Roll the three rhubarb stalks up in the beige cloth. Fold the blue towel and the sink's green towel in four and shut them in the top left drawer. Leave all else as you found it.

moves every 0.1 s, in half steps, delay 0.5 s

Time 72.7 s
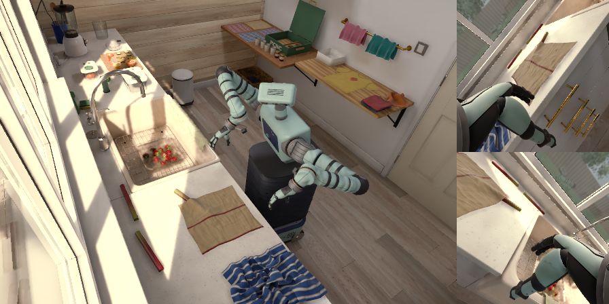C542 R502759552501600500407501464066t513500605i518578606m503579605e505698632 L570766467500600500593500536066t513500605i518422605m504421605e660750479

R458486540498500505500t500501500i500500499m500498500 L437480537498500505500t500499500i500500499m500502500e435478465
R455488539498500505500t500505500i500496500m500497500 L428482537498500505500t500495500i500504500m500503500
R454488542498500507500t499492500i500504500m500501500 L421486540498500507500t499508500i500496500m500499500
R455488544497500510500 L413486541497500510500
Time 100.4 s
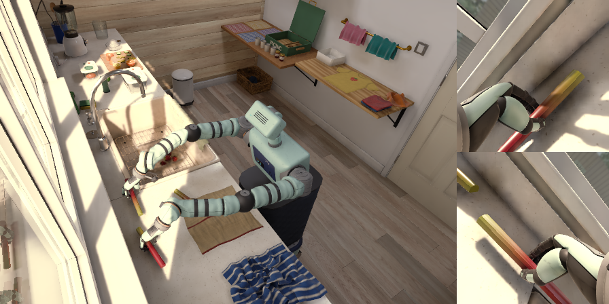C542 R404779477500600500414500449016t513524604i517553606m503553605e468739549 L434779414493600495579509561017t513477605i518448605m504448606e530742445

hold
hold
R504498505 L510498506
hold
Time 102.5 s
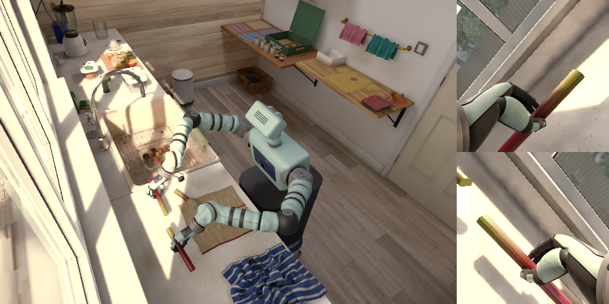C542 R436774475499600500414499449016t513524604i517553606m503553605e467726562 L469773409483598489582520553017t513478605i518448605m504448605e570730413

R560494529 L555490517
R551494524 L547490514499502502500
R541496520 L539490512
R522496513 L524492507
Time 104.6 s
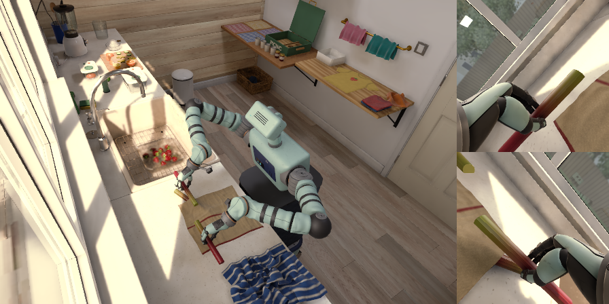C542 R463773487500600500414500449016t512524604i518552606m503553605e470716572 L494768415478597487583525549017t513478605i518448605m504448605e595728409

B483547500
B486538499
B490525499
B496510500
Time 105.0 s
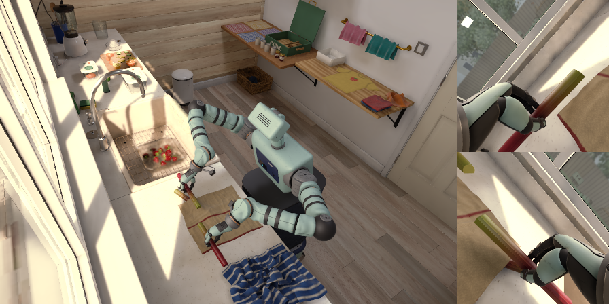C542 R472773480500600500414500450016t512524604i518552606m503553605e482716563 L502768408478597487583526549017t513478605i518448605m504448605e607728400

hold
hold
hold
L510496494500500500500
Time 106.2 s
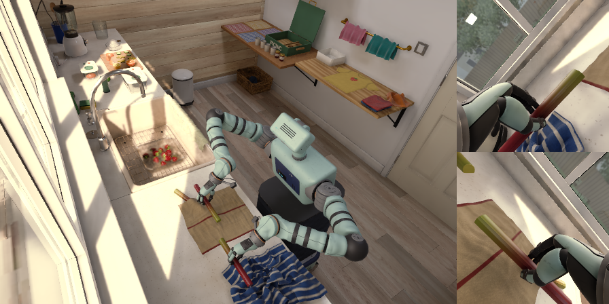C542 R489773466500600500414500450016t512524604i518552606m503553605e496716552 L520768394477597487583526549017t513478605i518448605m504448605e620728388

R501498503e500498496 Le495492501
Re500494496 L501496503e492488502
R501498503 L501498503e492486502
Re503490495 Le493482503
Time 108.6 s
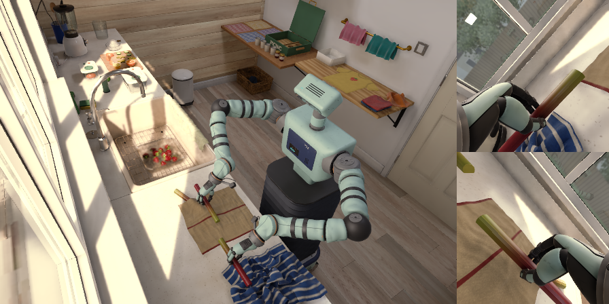C542 R489773467500600500414500450016t513524605i518553606m503553605e503698547 L519769394478597487583526549017t513478605i518448605m504448605e616705394

R501496503e505496496 L501494503e494494506
Re504496498 L501492503e495494504
Re504496498 Le495494504
R502496504
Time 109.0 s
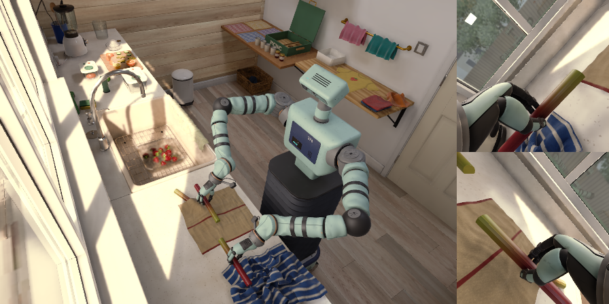C542 R489773466500600500414500450016t513524605i518553606m503553605e505695546 L519768394478597487583526549017t513478605i518448605m504448605e615701396

hold
hold
hold
hold
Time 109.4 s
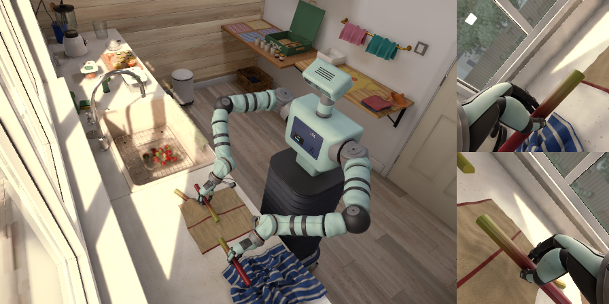C542 R489774467500600500414500450016t513524605i518553606m503553605e506694545 L519769394478597487583526549017t513478605i518448605m504448605e614700396

R525500494
R548506487
R560510482500502500500
R563512480
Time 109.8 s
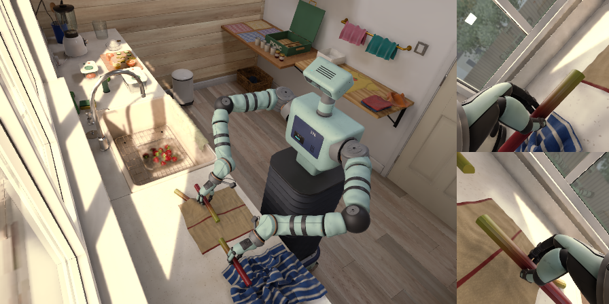C542 R489773467500600500414500450016t513524605i518553606m503553605e506694545 L519769394478597487583526549017t513478605i518448605m504448605e614700396

R557514483
R542514488
R524512495
R512512500
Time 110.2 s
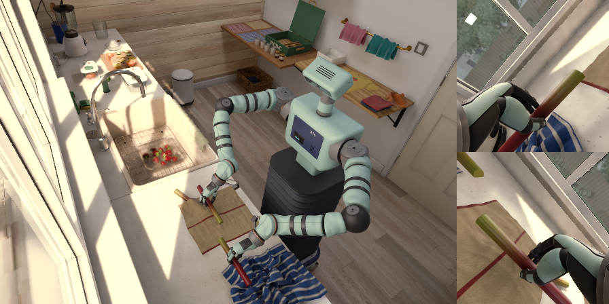C542 R495775464500600500413500450016t513524605i518553606m503553605e507695541 L519768395478597487583526549017t513478605i518448605m504448605e614700396

R508512502
R505512503
R503510502
R503508502
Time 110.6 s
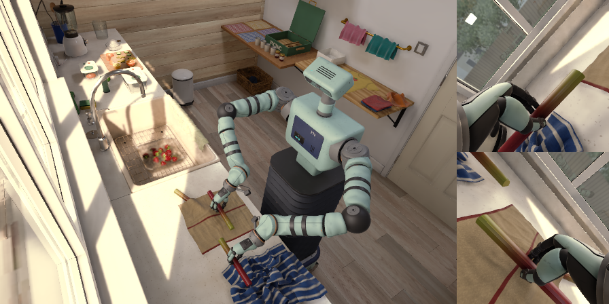C542 R506779460500600500413500451016t513524605i518553606m503553605e510698535 L519768394478597487583526549017t513478605i518448605m504448605e614700396

hold
hold
hold
R501496503t500507498i500496499m500498499
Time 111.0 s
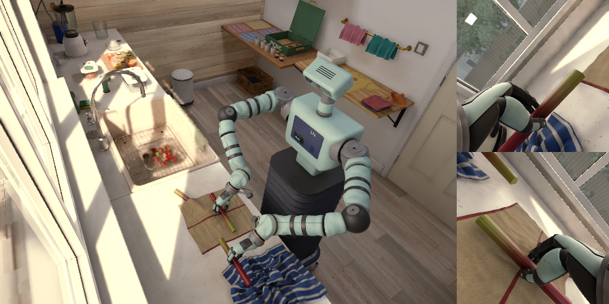C542 R507782460500600500413500451016t513524605i518553606m503553605e510701534 L519768394478597487583526549017t513478605i518448605m504448605e614700396

Rt501500500i500499500m500499500
Rt500499500i500501500m500501500 Lt502486496i499505499m500506497
Rt500499500i500502500m500502500
Rt500499500i500502500m500503500
Rt500498500i500503500m500503500
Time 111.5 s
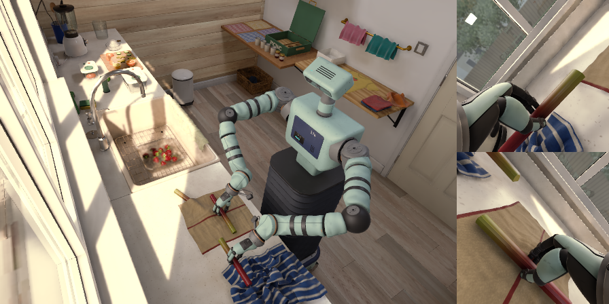C542 R508784460500600500413500450016t513524605i518553606m503553605e510702534 L519768394478597487583526549017t513478605i518448605m504448605e614700396

Rt500492500i500509500m500508500 Lt500487497i500507498
Rt500493500m500508500
hold
hold
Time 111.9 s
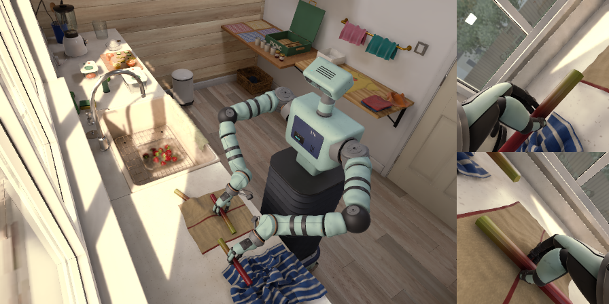C542 R507784460500600500413500450020t513522605i518555606m503555605e510702534 L519768394478597487583526549017t514477605i518447605m504448605e614700396

hold
hold
hold
Rt500501500
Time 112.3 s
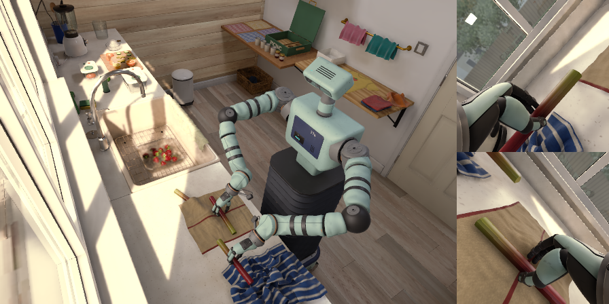C542 R507784460500600500413500450034t513516605i518562606m503562605e510702534 L519768394478597487583526549017t514477605i518447605m504448605e614700396

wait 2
R500478504t500499500i500501500m500501500e501484498 Lt499487497
R499458506e498470503
R499456509e496472507
R496464511e495476513
R485478514500498500500
R471492522500494500500
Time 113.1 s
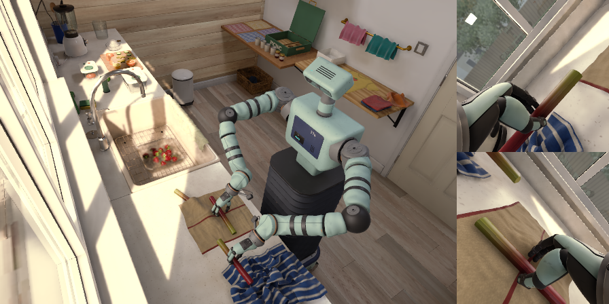C542 R507782460500600500413500451036t513515605i518564606m503564605e510700534 L519768394478597487583526549017t514477605i518447605m504448605e614699396

R453498532500488500500
R434496540500482500500
R423498547500478500500
R414498551498476499500e483496564
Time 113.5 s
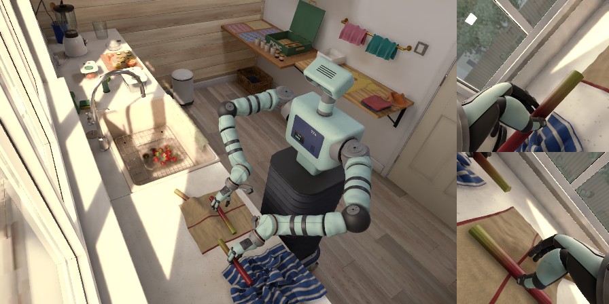C542 R506775462500600500413500450038t513514605i518565606m503565605e509694537 L519768394478597487583526549017t513477605i518447605m504448605e614699397

R409498551498476499500e488494556
R412498550500476500500
R419498545502478501500
R431498538499480502500
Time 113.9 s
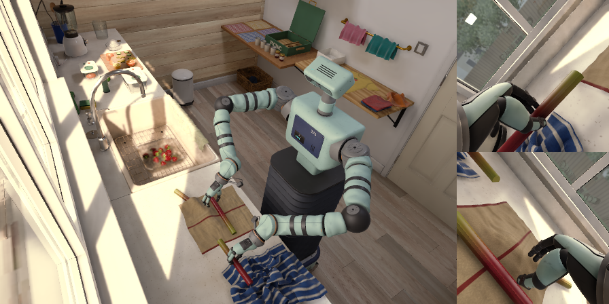C542 R492775470500600500421500439038t513514605i518565606m503565605e504695550 L519768394478597487583526549017t513477605i518447605m504448605e614699397

R449498528499484502500
R466500517499490502500
R483510509 Lt499487496m500506498
R496522502
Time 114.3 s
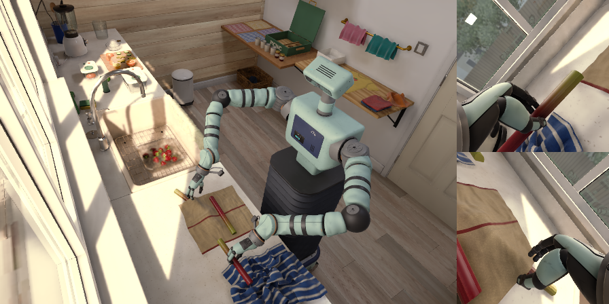C542 R472775480501600500433501426038t513514605i518565606m503565605e502693560 L519768395478597487583526549017t513477605i518447605m504448605e614699397

R500528500
R503530499
R502524501
R503516502
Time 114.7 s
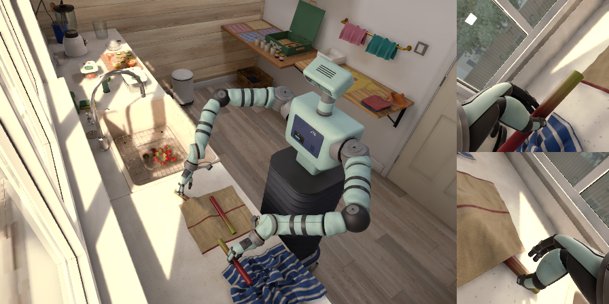C542 R463777484500600499439500421038t513514605i518565606m503565605e502695562 L519768395478597487583526549017t513477605i518447605m504448605e614699397

R503510502e502506489
R503506502
R503502502
hold
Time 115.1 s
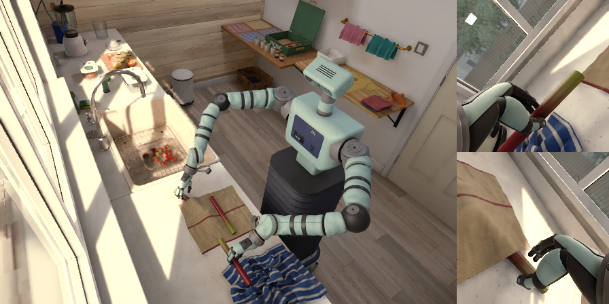C542 R463783484500600500439500421038t513514605i518565606m503565605e502700560 L519768394478597487583526549017t512477605i518447605m503448605e614699397

hold
hold
hold
R503498502i500500499
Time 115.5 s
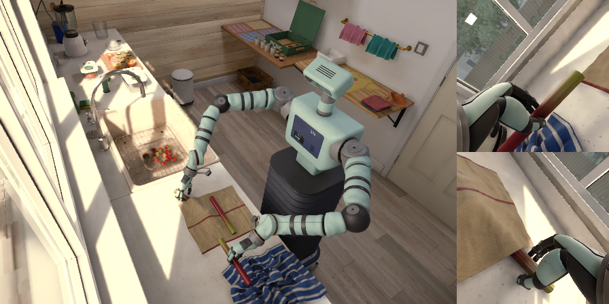C542 R463786484500600499439500421038t513514605i518565606m503565605e502701559 L519768395478597487583526549017t512477605i518447605m503448605e614699396

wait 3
Rt500504500i500498501m500497500
Rt500506500i500496501m500495500
hold
Rt500506500i500494500m500495500
R502500501t500506500i500492500m500495500
Rt500506500m500495500
R503500502t500507500i500493500m500494500
Rt500507499i500492499m500494500
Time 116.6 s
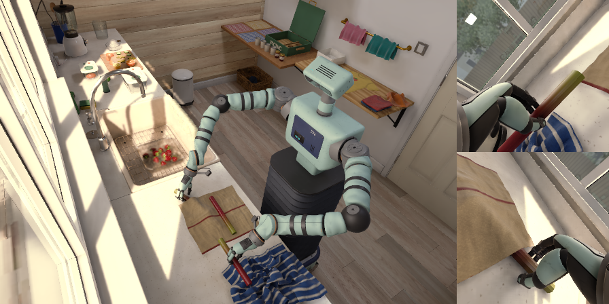C542 R463786484500600500439500421031t512518605i518562606m503561605e502701559 L519768395478597487583526549017t512477605i518447605m503448605e614699397

Rt501502499i500497499m500494500
Rt501507498i499495498m501499499
Rt501514496i499492497m501498498
Rt502521494i499489497m501497498
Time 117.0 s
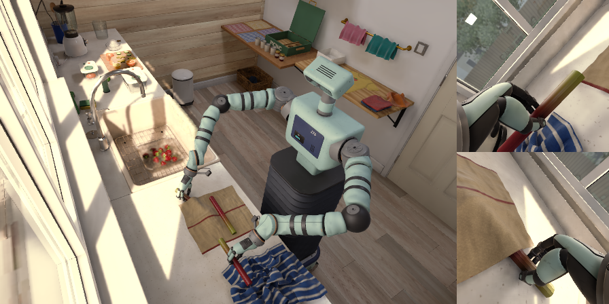C542 R463785484500600500439500421021t512522605i518555606m503555605e502701559 L519768395478597487583526549017t512477605i518447605m503448605e614699397

Rt502522493i499488496m500496498
Rt502520494
Rm500495498
hold
Ri500488496
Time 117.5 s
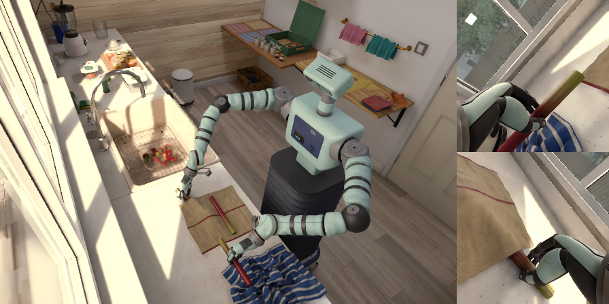C542 R463786484500600500439500421018t512522605i518553605m504553605e502701559 L519768395478597487583526549017t512477605i518447605m503448605e614699397

R501498503
R497498505
R493496508
R492494509
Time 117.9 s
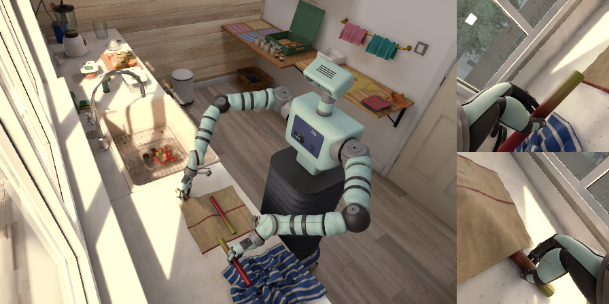C542 R463786484500600500439500421016t512524605i517553606m504553605e502701559 L519768395478597487583526549017t512477605i518447605m503448605e614699397

R491494511
R490492513
R489492514
R486494515
R484496516 Lt501488497i499507498m500507497
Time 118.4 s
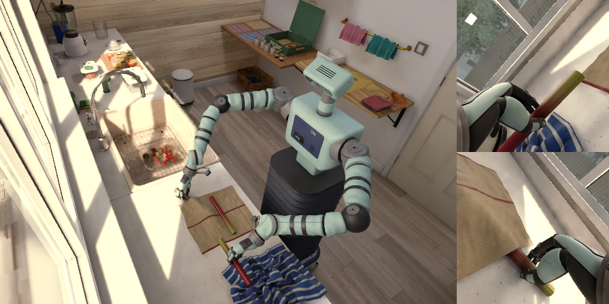C542 R462785485500600500439500421016t512524605i518553606m504553605e502701560 L519768394478597487583526549017t512477605i518447605m503448605e614699397

R482496519
R477496523
R473496526
R473496526
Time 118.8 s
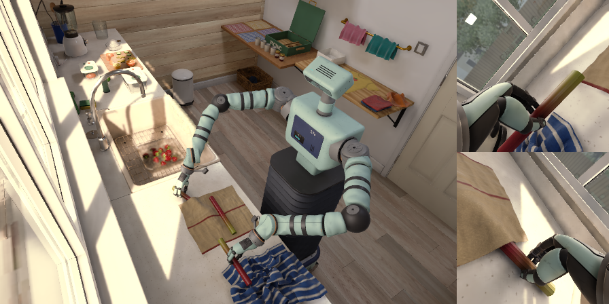C542 R458785487500600500439500421016t512524605i518553606m504553605e502702561 L519768395478597487583526549017t512477605i518447605m503448605e614699396

R472498528
R469498528
R467496527
R470496526
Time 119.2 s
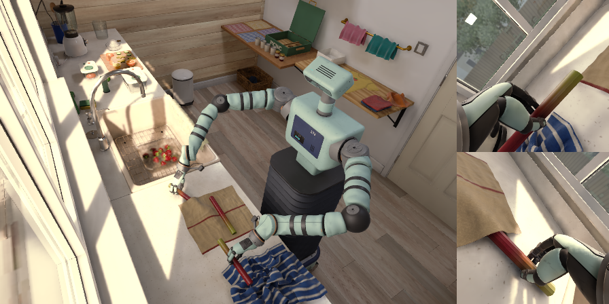C542 R453785492500600500439500421016t512524605i518553606m504553605e502704564 L519768395478597487583526549017t513477605i517448605m503448605e614699396

R470496526
R471496525
R475496522t504519494
R478496522
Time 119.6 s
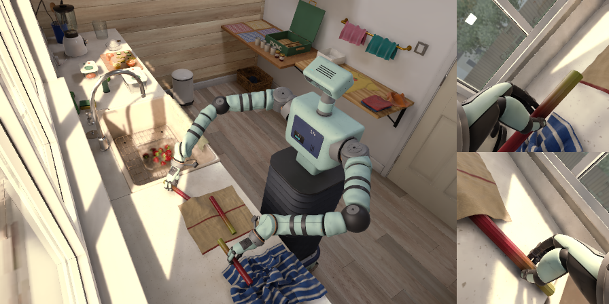C542 R445785497500600499439500421016t512524605i518553606m504553605e502709567 L519768395478597487583526549017t513477605i517448605m503448605e614699396

R480496518
R485496514
R494496510502500501500
hold
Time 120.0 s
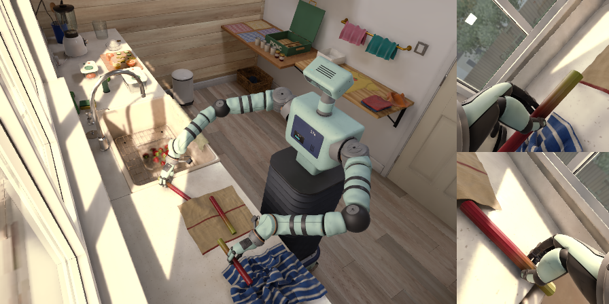C542 R438785503500600499439500421016t512524605i518553606m504553605e503714566 L519768395478597487583526549017t513477605i517448605m503448605e614699396

Lt499488496
hold
L501496505
R506492501 L502498524
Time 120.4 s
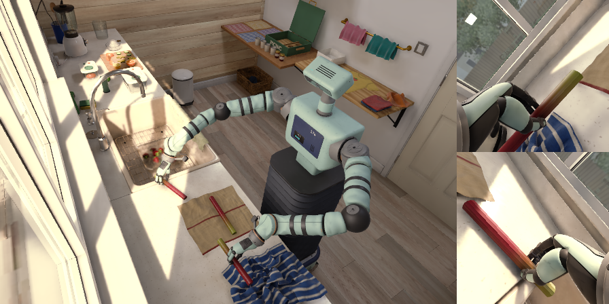C542 R434785506500600500439500421016t513524605i518553606m504553605e504716565 L519768395478597487583526549017t513477605i517448605m503448605e614699396

R508488502 L501500545499500502500
R508484502 L500500558
R508482502 L499500567499500502500
R510482503 L500502570498500503500
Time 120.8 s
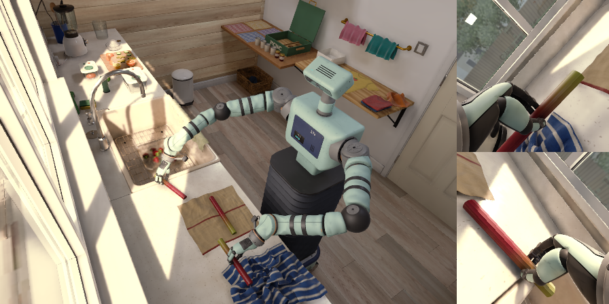C542 R434785506500600500439500421016t513524605i518553606m504553605e504716565 L519768395478597487583526549017t512478604i517448605m503448605e614699397

R511482502 L499502572e468516514
R512484500 L499502572499500502500e465514516
R512486503e497484505 L498504569499500502500e466520517
R518488501498502499500 L498504569e465520519
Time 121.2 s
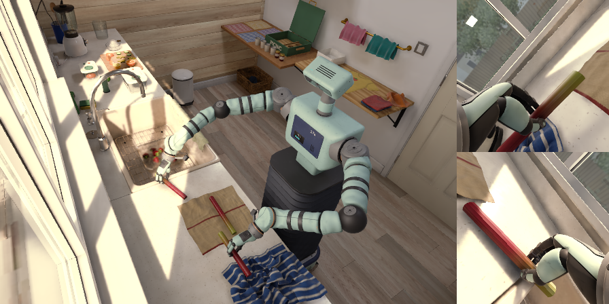C542 R435782506500600500439500421016t513524605i518553606m504553605e503713567 L519769407477596486583527549017t512478604i517448605m503448605e612702397

R522488502500506500500 L498504569499500502500
R528488503500508500500 L497504571
R534488506500512500500 L496506572499502502500
R541490506500516500500 L497506575
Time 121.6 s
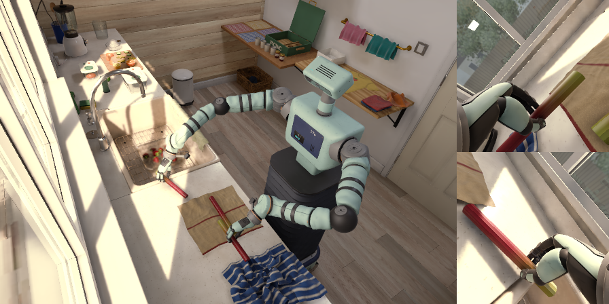C542 R437780506500600500439500421016t513524605i518553606m504553605e502710570 L518770422475596485582529549017t512478604i517448605m503448605e605706400

R545492506501518498500 L495506574501502503500e457524537
R546492509499520497500 L496508570
R544492508498520499500t502518494e501468505 L497506563499502502500t501487497
R543494507500518500500e502480508 L498506555
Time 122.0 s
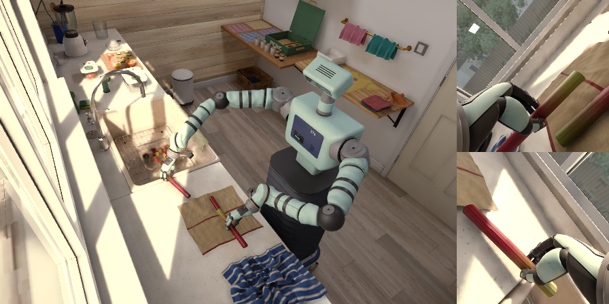C542 R442778507500600500434500425016t513524605i518553606m504553605e502702574 L517772438474595484582530548017t512478604i517448605m503448605e597712406

R538494506501518498500e501494510 L497508547499500502500
R531494507501516498500e501498510 L499508537
R525496505500512500500e500502507 L499510525
R518494506500508500500e500502504 L499510513
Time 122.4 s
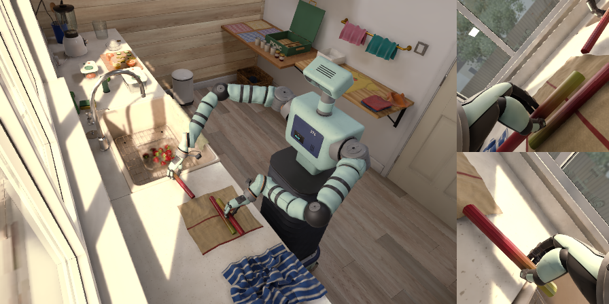C542 R451777508500600500424500435016t513524605i518553606m504553605e502692576 L515774453473595484582532547017t512478604i517448605m503448605e589718414

R513496505500506500500e501498503 L500512504
R512496503500506500500 L499512502
R511496502 L499512502
R508496502500504500500 L502512501
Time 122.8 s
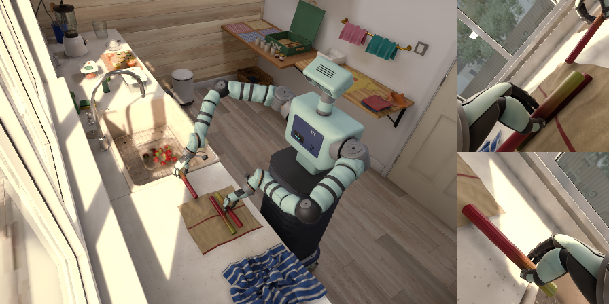C542 R458777510500600500417500444016t512524605i518553606m504553605e503691579 L514777462472595484582532547017t512478605i517448605m503448605e585722419

R507496504 L502508501
L502504501
hold
L503496499
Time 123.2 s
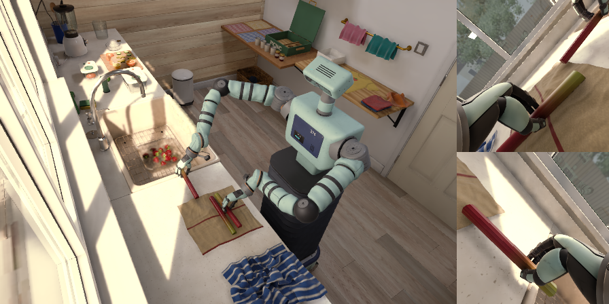C542 R460777511500600500415500448016t512524605i518553606m504553605e503691580 L513780463472595484582532547017t512478605i517448605m503448605e584724421

hold
hold
hold
R504496498 L502496497
